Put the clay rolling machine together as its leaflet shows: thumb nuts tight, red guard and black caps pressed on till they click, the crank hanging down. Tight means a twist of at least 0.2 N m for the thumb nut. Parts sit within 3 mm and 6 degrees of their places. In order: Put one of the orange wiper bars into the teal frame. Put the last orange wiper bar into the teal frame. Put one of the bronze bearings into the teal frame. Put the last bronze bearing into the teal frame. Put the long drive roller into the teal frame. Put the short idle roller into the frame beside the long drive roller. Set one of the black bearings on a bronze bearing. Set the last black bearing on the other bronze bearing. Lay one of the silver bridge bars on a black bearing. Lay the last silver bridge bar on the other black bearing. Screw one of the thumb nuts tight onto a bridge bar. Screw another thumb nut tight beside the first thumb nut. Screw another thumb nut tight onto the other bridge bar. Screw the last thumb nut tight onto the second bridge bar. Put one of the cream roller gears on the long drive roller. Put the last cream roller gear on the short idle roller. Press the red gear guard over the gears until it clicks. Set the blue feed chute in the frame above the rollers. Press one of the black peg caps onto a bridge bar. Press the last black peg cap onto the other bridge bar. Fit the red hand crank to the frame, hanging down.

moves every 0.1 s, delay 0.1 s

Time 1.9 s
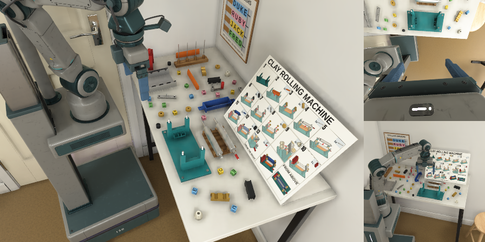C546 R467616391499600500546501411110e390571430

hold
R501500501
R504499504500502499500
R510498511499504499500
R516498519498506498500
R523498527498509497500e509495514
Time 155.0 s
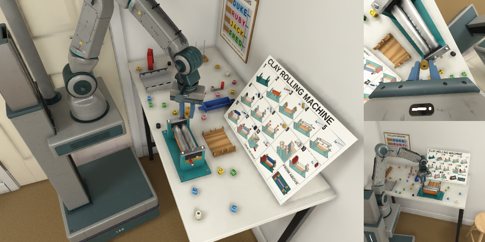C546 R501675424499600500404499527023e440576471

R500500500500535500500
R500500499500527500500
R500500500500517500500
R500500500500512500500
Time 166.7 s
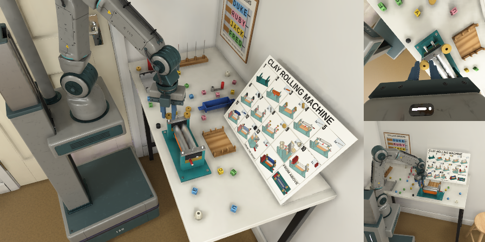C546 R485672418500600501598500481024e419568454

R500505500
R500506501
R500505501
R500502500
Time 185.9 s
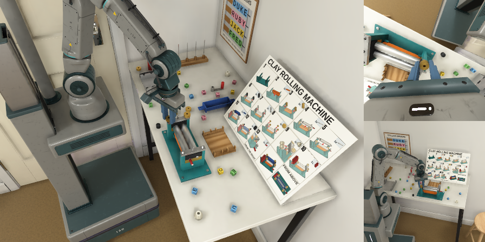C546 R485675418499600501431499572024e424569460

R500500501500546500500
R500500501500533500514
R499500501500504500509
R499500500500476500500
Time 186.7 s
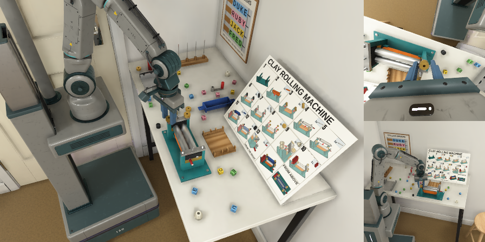C546 R485675418499600501425499567033e425569461

R500499500500444500500
R500500500500445500500
R500500500500445500500
R500500500500444500500
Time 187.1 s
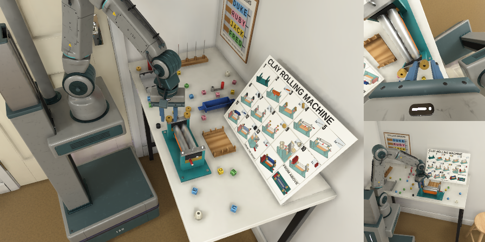C546 R485675419499600500400499490033e424569458

R500500500500444500500
R500500500500445500500
R500500500500445500500
R500500499500445500500
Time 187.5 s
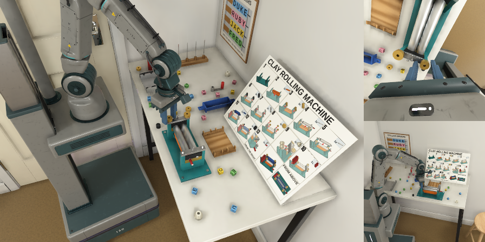C546 R485675419499600500440500420033e423568457

R500500500500445500500
R500500500500444500500
R500500500499444500500
R500500500499445500500
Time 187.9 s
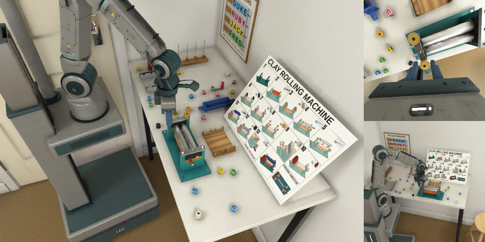C546 R485675418499600500518500402033e422568455

R500500500500445500500
R500500500500445500500
R500500500500444500500
R500499500500446500500
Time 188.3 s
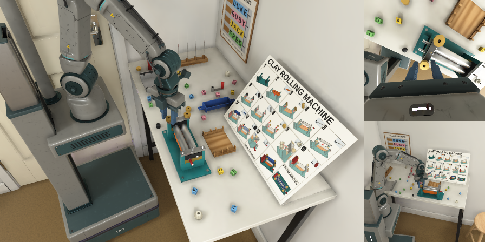C546 R485675418499600499584500447033e421568454

R500500500500454500500
R500500500500464500467
R500500500500480500500
R500500500500493500500
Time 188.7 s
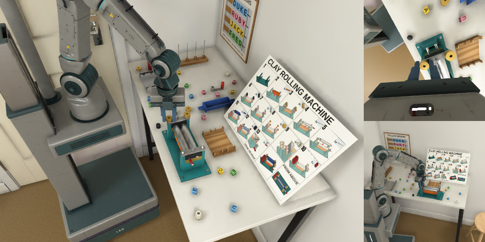C546 R485675418500600500600500506024e421568454

hold
R500500500500503500500
R500500500500517500500
R500500500500532500500
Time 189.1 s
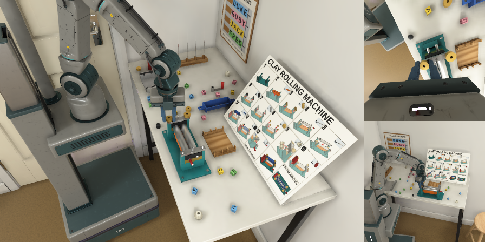C546 R485675418500600500600500504024e421568453

R500500500500544500500
R500500500500551500500
R499500500500555500500
R499500500500556500500
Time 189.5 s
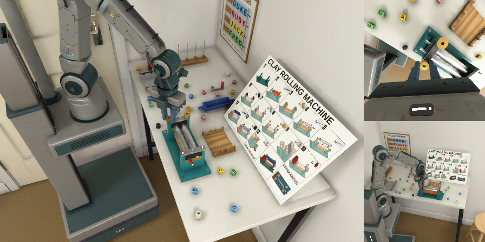C546 R485675418499600500580500440024e421568454

R499500500500556500500
R499500500500555500500
R499500500500555500500
R499500500500556500500
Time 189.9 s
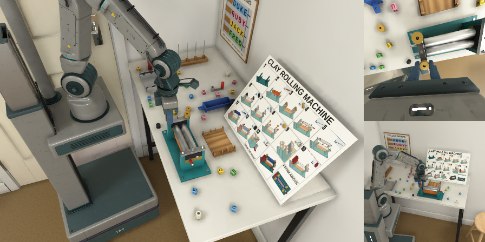C546 R485675418499600500511500401024e422568455

R499500500500556500500
R499500501500555500500
R499500501500555500500
R499500501500556500500
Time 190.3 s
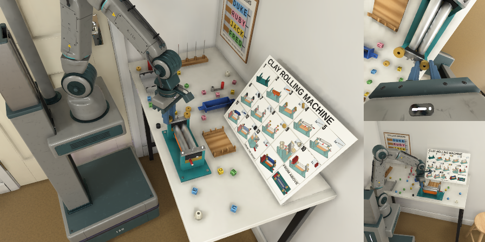C546 R485675418499600500434499425024e423568456

R499500501500556500500
R499500501500555500500
R499500501501555500500
R499500501501556500500
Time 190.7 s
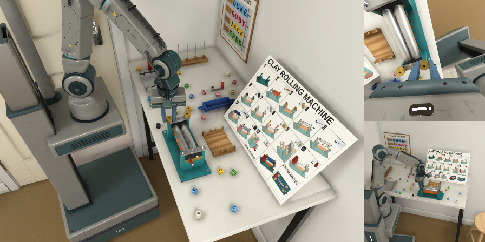C546 R485675418499600500400499498024e424569458

R499500501500556500500
R500500501500555500500
R500500501500555500500
R500500501500554500500
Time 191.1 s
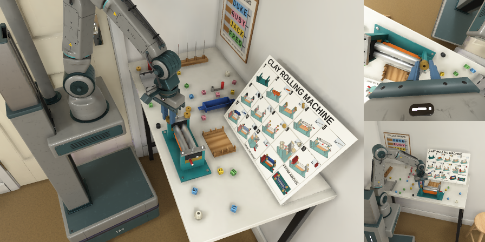C546 R485675418499600501431499572024e424569460

R500500501500547500500e504501508
R500500501500536500500
R500500501500520500500
hold
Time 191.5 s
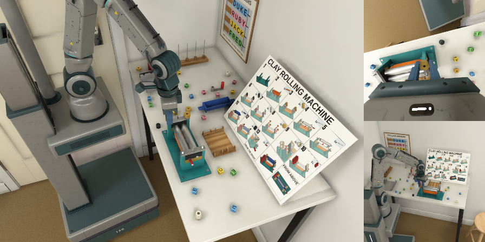C546 R485675418500600501486499599024e426569462

hold
R500500501500484500514
R500500501500466500509
R500500500500454500500
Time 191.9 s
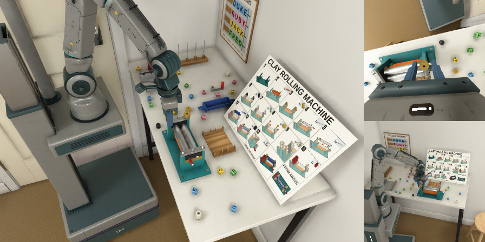C546 R485676419500600501473499596038e426569462

R500499499500448500500
R500499499500445500500
R500500500500445500500
R500500500500445500500
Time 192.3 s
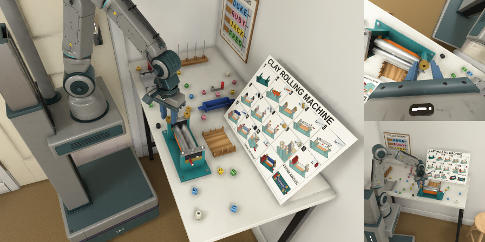C546 R485675419499600501413499550033e425569460

R500500500500444500500
R500500500500444500500
R500500500500445500500
R500500500500445500500
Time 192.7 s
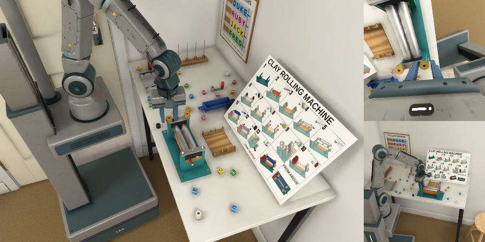C546 R485675418499600500405499470033e424569458

R500500500500444500500
R500500500500444500500
R500500500500445500500
R500500500500445500500
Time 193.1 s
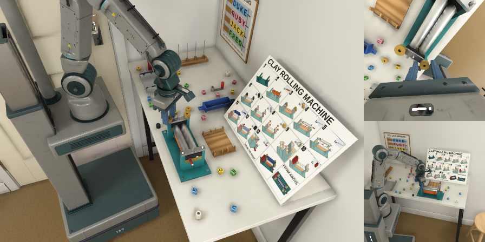C546 R485675418499600500458500409033e423568456

R500500500500445500500
R500500500500444500500
R500500500500444500500
R500500500500445500500
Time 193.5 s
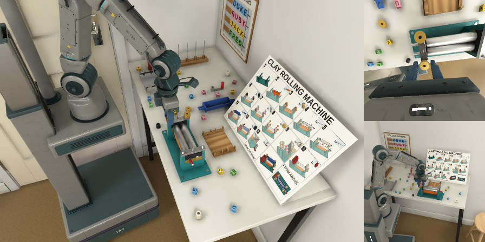C546 R485675418499600500538500408033e422568455

R500500500500445500500
R500499500500445500500
R500499500500446499500
R500500500500453499500
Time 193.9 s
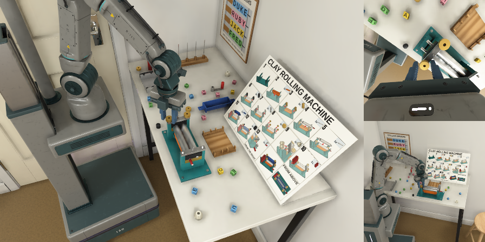C546 R485675418499600500594501465033e421568454

R500500500500464500467
R500500500500480500500
hold
hold
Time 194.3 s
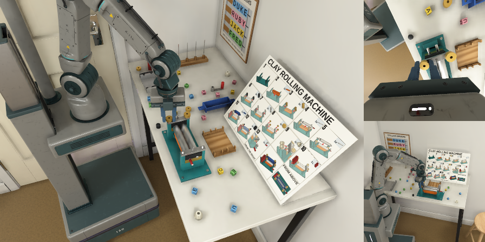C546 R485675418500600500600500508024e421568453

R500500500500502500500
R500500500500514500500
R500500500500528500500
R500500500500539500500
